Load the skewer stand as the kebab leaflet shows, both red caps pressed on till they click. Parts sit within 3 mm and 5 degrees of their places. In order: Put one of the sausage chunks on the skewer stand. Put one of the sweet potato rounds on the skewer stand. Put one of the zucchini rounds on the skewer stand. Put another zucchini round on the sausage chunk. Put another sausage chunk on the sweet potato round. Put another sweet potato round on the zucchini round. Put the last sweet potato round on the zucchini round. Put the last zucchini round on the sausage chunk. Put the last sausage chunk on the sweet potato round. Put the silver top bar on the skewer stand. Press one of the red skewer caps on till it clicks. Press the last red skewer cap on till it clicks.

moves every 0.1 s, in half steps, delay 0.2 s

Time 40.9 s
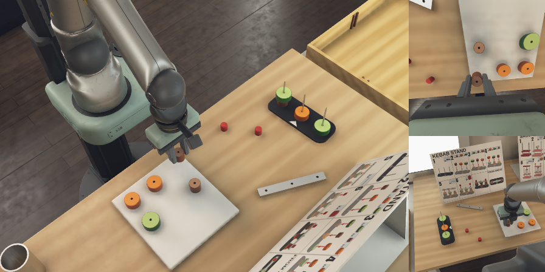C555 R477717394500600500423500436025e426603444

R597474541
R596474543
R596474543
R596476543
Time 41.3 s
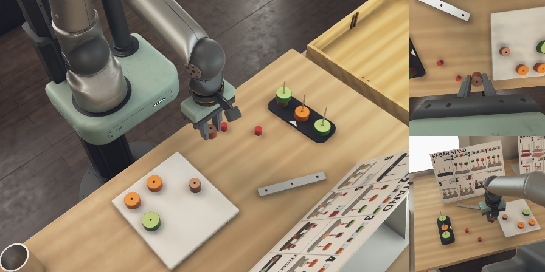C555 R497710404500600500423500436025e431604443

R596478543e541516471
R596480543
R598484544
R599488545
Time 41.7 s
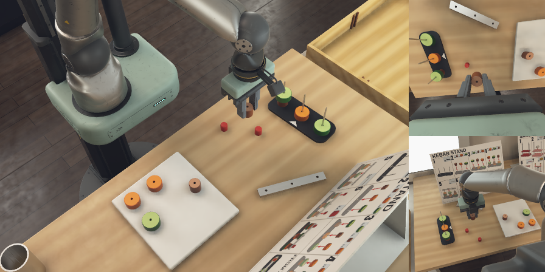C555 R518705413500600500423500436025e440607437

R598490544
R595492542
R583494537
R563496530
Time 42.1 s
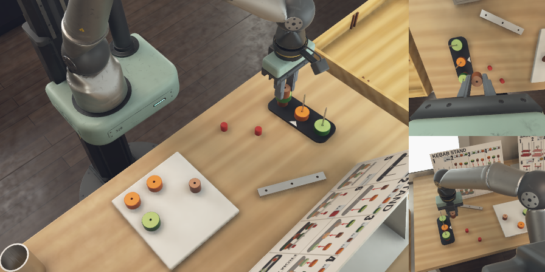C555 R540702424500600500423500436025e455613433

R533498516
R510500503
hold
hold
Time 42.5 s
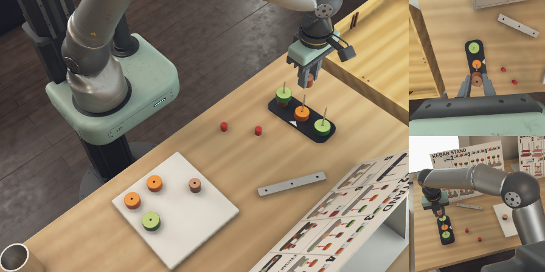C555 R548702428500600500423500436025e462617433

R500522500
R500542500
R500546500
R500538503
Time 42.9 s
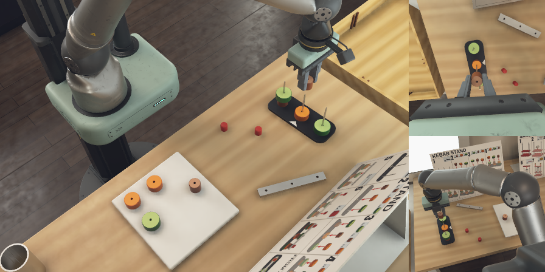C555 R548706427500600500423500436025e463618432

R499540502
R500544500
R500554500
R500560500
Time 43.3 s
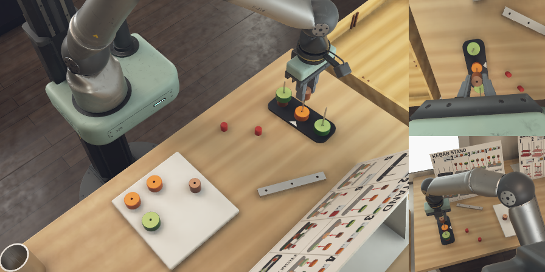C555 R548716428500600500423500436025e466620431

R500552500
R500536500
R500518500
R500506500
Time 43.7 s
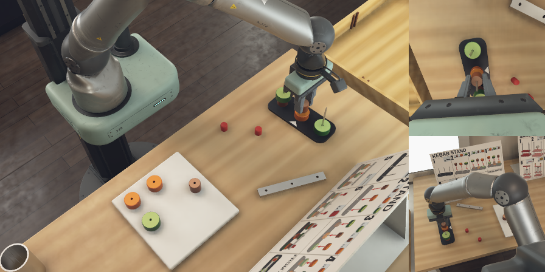C555 R548727428500600500423500436025e470623430

hold
hold
R500500500500500500514
hold
hold
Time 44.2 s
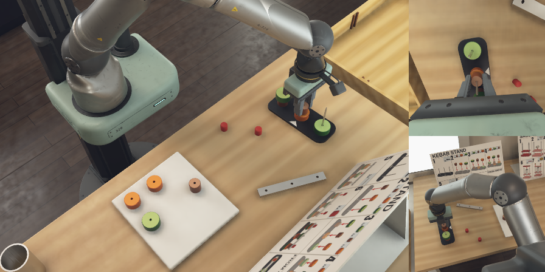C555 R548727428500600500423500436027e470623430

hold
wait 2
R500470500e488492496
R500440500
R497414498
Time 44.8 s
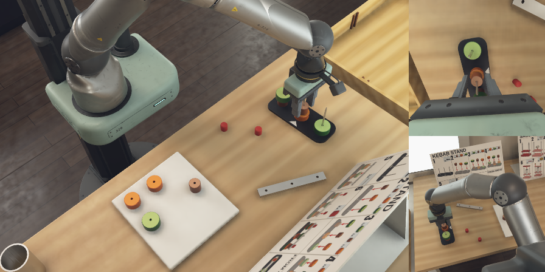C555 R548725428500600500423500436039e469623429

R491408495500500500503
R462430480
R432464464
R412490456
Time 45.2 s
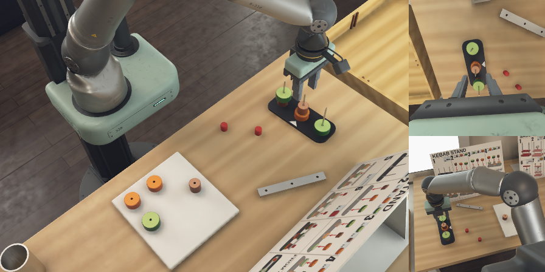C555 R545707426501600500423500436042e460616432

R406502454502500501504
R406508454
R408508452
R406506451
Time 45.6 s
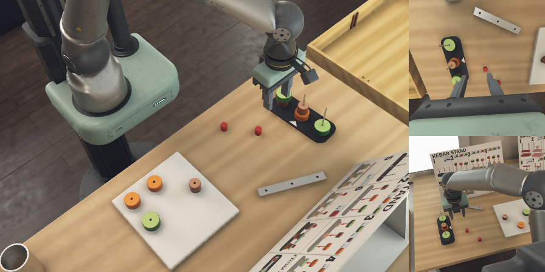C555 R525707416500600500423501436046e445609434

R405508453499500502505
R406508454
R408508452
R408506452
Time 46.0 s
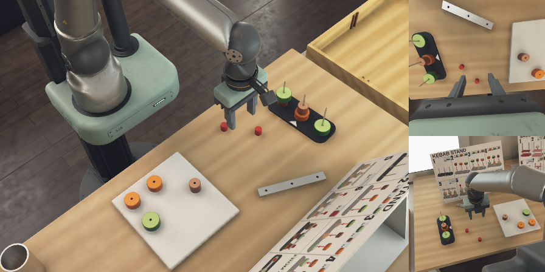C555 R504709405500600500423500436051e434605440

R405506453500500500505
R405508453
R406508454
R408510452
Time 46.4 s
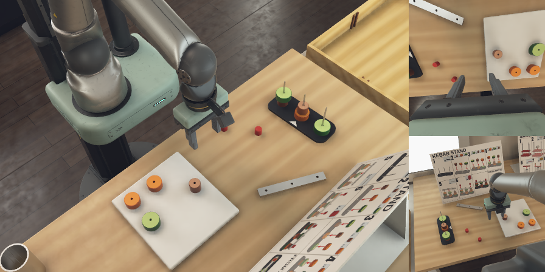C555 R483710394501600500423501436056e426603445

R408514452499500502504
R415534459
R430554465
R459562478
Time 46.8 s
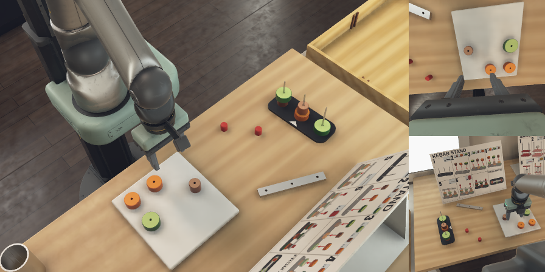C555 R463715384501600500423500436060e423602445

R482558491
R494536498
hold
hold
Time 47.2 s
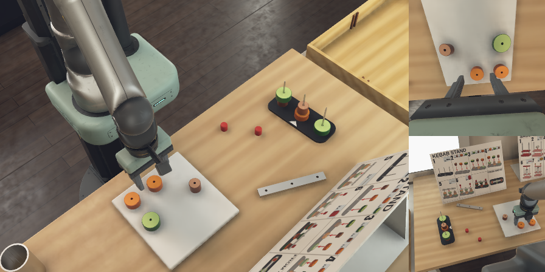C555 R458726381500600500423500436060e425604436

hold
R502516501
R503530500
R503526500
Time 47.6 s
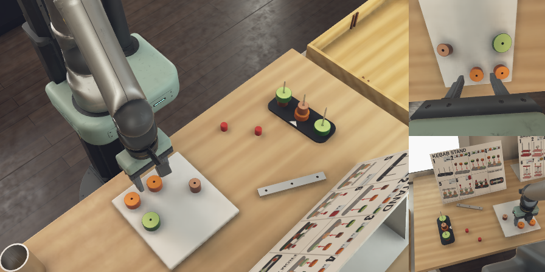C555 R458727381500600500423500436060e425604436

R500514500500500500472
R500506500
R500504500
R500502500500500500495
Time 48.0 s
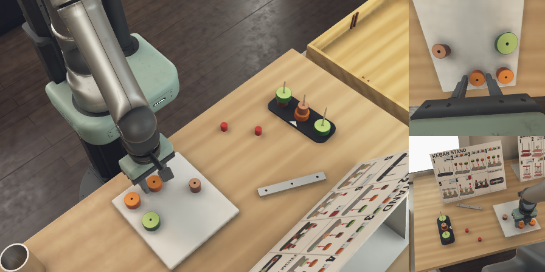C555 R458731381500600500423500436035e426605432

hold
hold
R502474501500500500507
R508444503
R530428511
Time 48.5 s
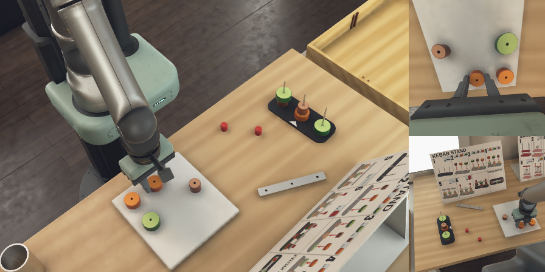C555 R458729381500600500423500436035e426605434

R556430519
R579446526
R590464531
R596474533
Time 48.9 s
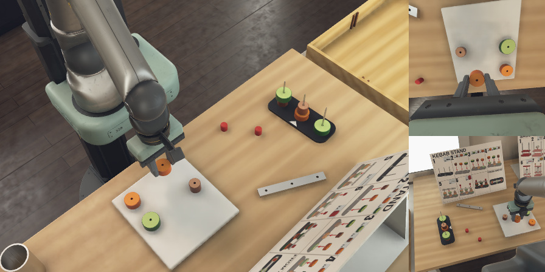C555 R469715385500600499423500436035e424603443

R598474534
R596474533
R596474533
R599474533
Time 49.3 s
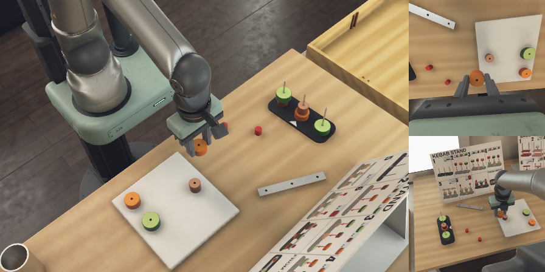C555 R490709392500600500423500436035e430604441

R599476533
R596478533e540516468
R598480534
R599484533
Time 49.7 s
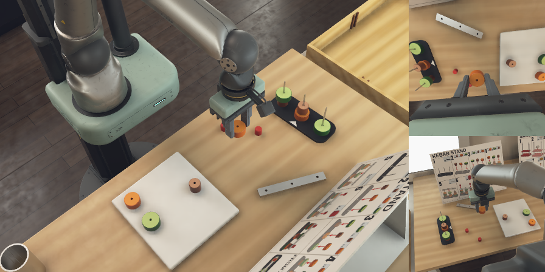C555 R512703400500600500423500436035e438607435

R599488535
R598490534
R599492533
R601494534
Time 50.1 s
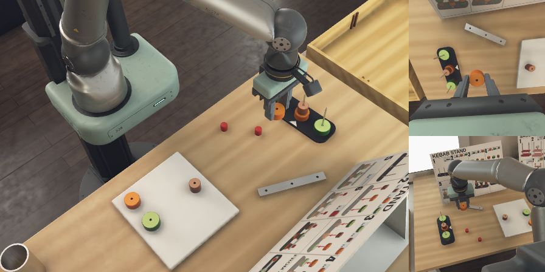C555 R534700408500600500423500436035e451613430

R599496533
R584496529
R562498521
R534498512
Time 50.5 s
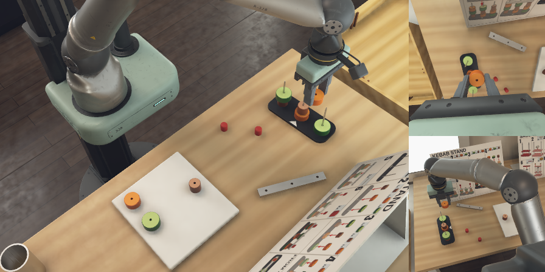C555 R555699415499600500423500436035e467622428

hold
hold
R500500500
R500504500
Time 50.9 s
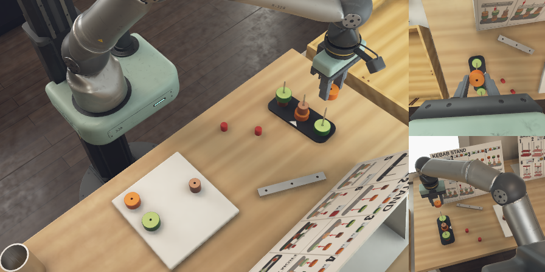C555 R559699416500600500423500436035e471624428

R500524500
R500548500
R500556500
R500552500
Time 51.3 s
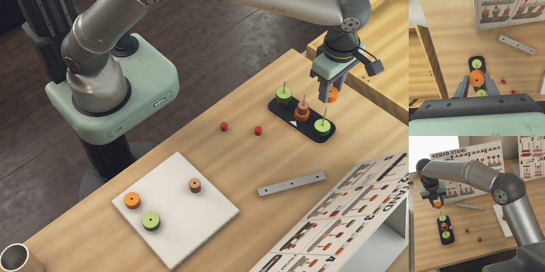C555 R559704417500600500423500436035e472625428

R500546500
R500546500
R500554500
R500564500
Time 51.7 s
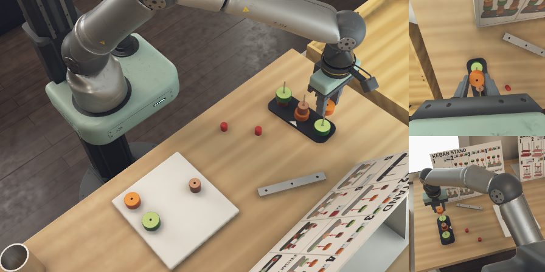C555 R559715417500600500423500436035e474628426

R500556500e514518486
R499540502
R500522500
hold
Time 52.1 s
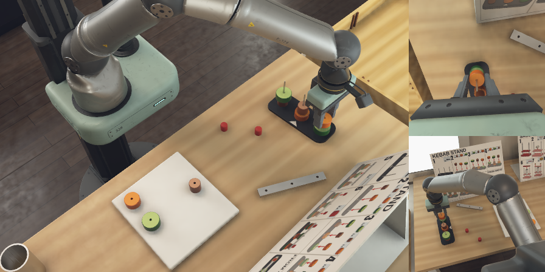C555 R559727417500600500423500436035e477631424

hold
R500500500500500500513
hold
hold
hold
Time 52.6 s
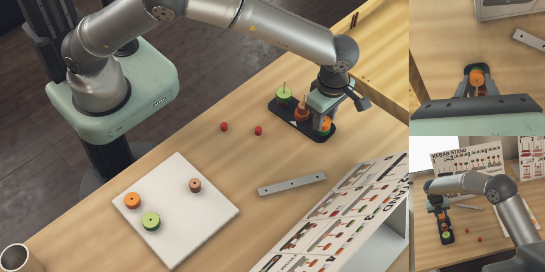C555 R559728417500600500423500436048e477631424

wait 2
R500472500
R500440500
R498414499
R492410497
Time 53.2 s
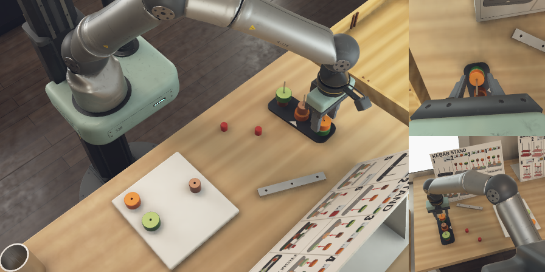C555 R559723417500600500423500436048e475629425

R463428486
R431458474
R412484466
R406500464500500500503
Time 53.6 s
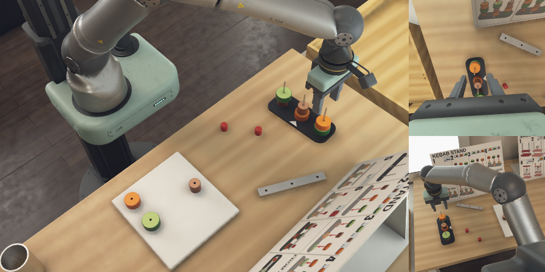C555 R554707414500600500423500436048e466621427

R405506463
R405506463
R405506463
R403506461
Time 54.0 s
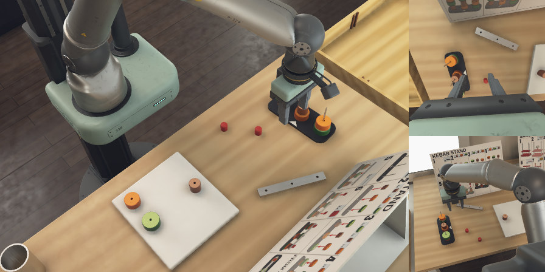C555 R533707406501600500423500436051e450612429

R403506461
R403506461502500501503
R403506461
R405506463
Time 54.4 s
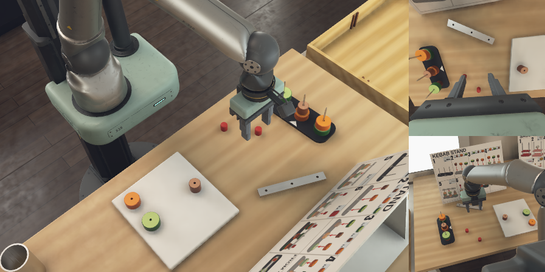C555 R512708397501600500423500436051e438607433

R405506463
R403506461499500502503
R403506461
R403506461
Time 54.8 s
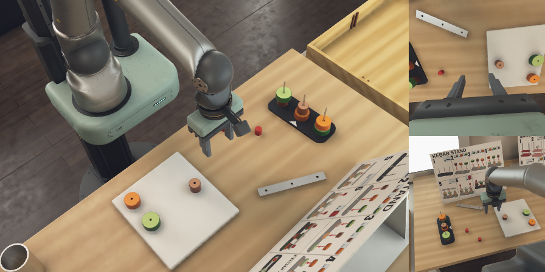C555 R490709389501600500424501436057e429604438

R403506461
R405506463
R405508463
R407512462500500500503
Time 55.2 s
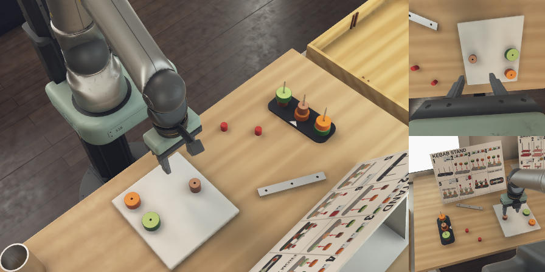C555 R469711380500600500424500435057e424603442

R415532466
R428554471
R455564482
R482558494
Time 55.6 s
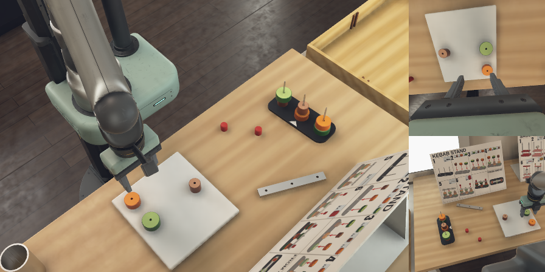C555 R450716372501600500424501436060e421603438

R496534499
R500510500
hold
hold
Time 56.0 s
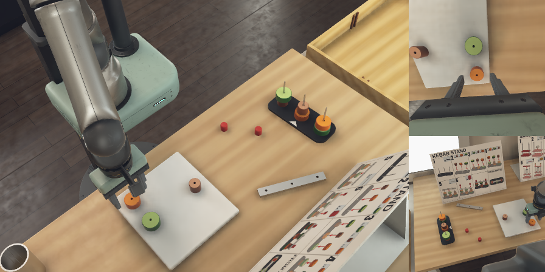C555 R445726371501600500424500436060e422605432

R501516498
R502530497e498510473
R501526498
R500514500500502500471
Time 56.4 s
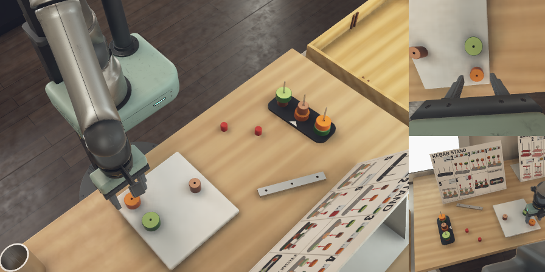C555 R446728370501600500424500436060e422606429

R502506501
hold
hold
R500502500
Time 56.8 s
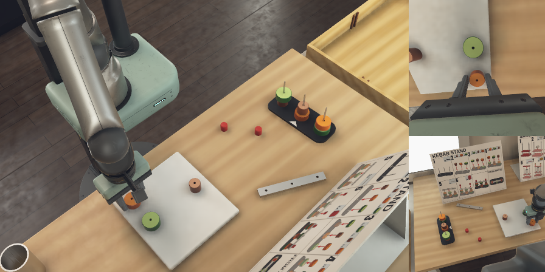C555 R446731370500600500423500436035e422606427

R500502500500500500495
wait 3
R500474500500500500507
R505444504
R524430519
R546432532
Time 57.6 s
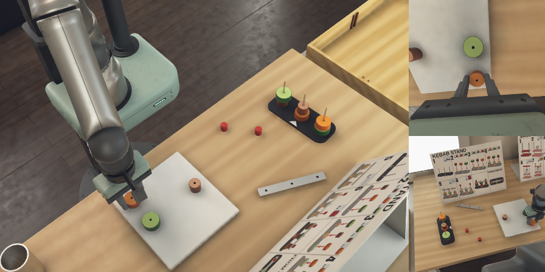C555 R446727370501600500423500436035e422605432

R564446545
R575466554
R579476558
R581476559
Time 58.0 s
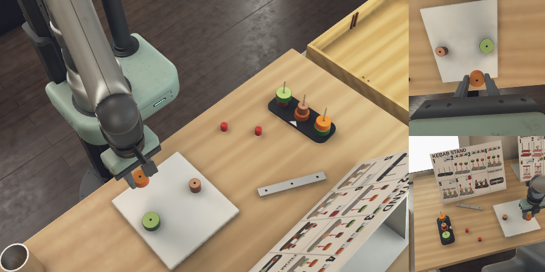C555 R457714379500600500423500436035e422603444

R581476559
R581476559
R579476558
R581478559
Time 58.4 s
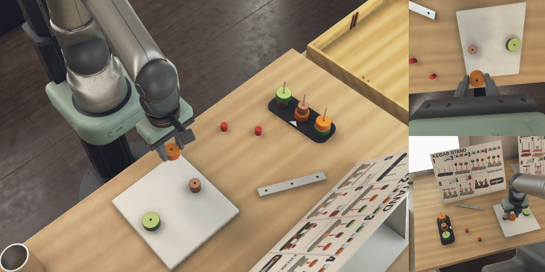C555 R475709392500600500423500436035e423602449

R581478559
R581480559
R581482559
R582484560
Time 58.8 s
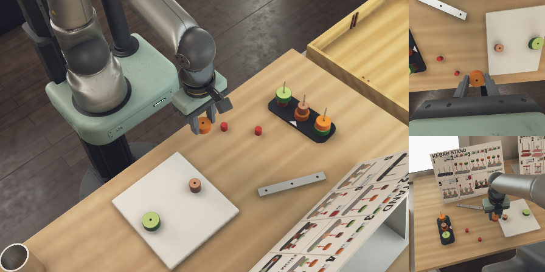C555 R492704405500600500423500436035e426602448

R582488560
R582490560
R582492560
R582494560
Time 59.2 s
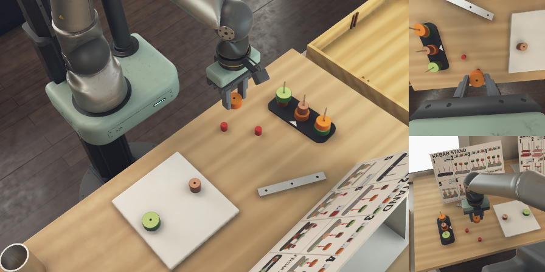C555 R510701418500600500423500436035e434604443

R582496560
R579496558e560524473
R568496549
R553496537
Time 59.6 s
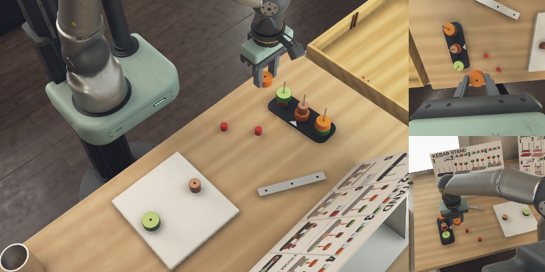C555 R528699432500600500423500436035e446608438

R528498522
hold
hold
hold
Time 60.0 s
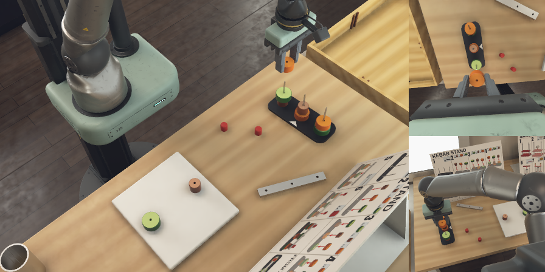C555 R538699439500600500423500436035e452611437

R500526500
R500552500
R500560500
R498552499
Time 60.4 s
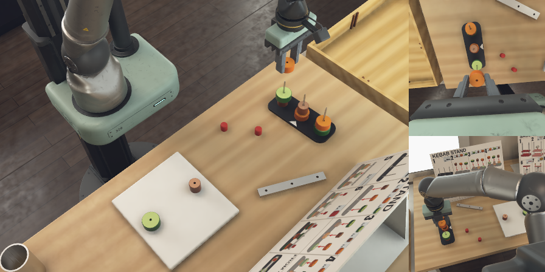C555 R537703439500600500423500436035e454612436

R498550499
R500550500
R500548500
R500540500
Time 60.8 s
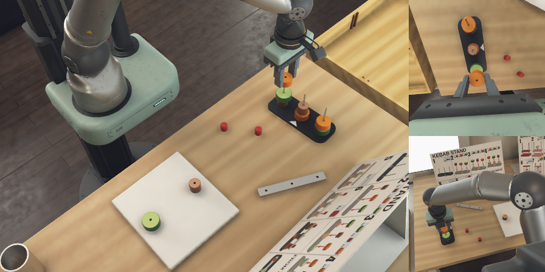C555 R537715439500600500423500436035e458615433

R500524500
hold
hold
R500500500500500500513
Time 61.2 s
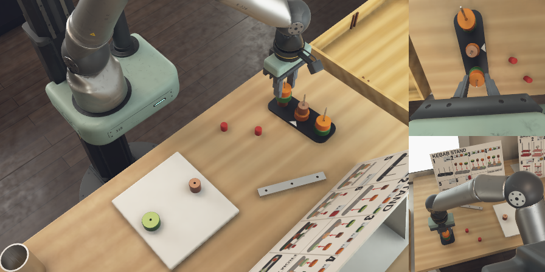C555 R537722439500600500423500436035e460616433

hold
hold
hold
hold
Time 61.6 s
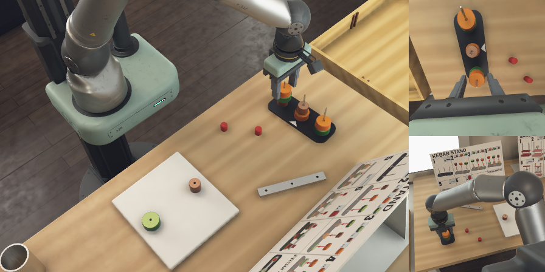C555 R537722439500600500423500436048e460616433

hold
R500468500
R497436498
R482424484
R466432465500500500503
R444460445
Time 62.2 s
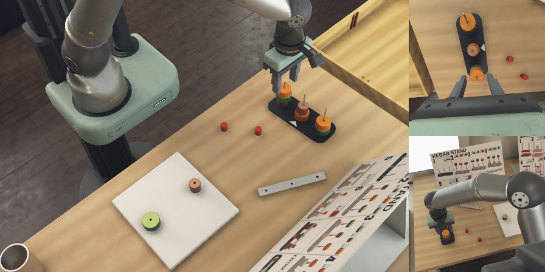C555 R537713438501600500423500436048e454612435

R428492430
R424508422
R422508421500500503503
R421508422
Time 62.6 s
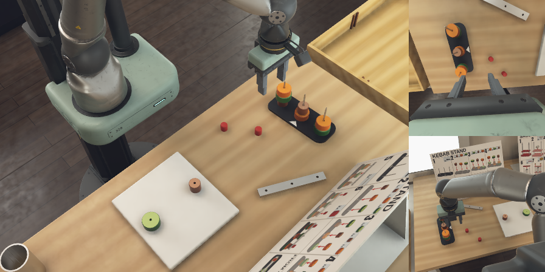C555 R524706425501600500423501436051e442607437

R421508422500500500500
R421506422
R421508422500500500503
R421508422
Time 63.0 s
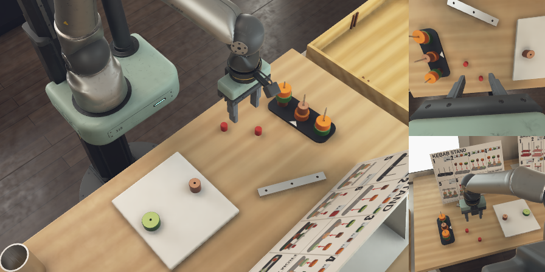C555 R507708408501600500423501436054e433605439

R423508424
R423506424499500502500
R421508422499500502504
R421508422
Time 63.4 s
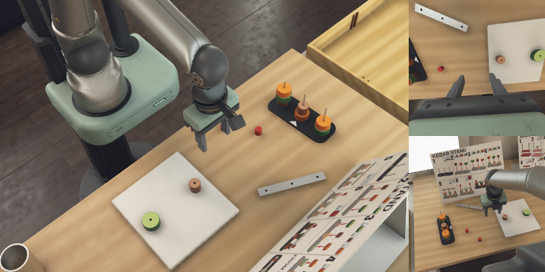C555 R490709390501600500423501436057e428604438

R422508421e482504471
R422508421
R423512424500500500503
R429530431
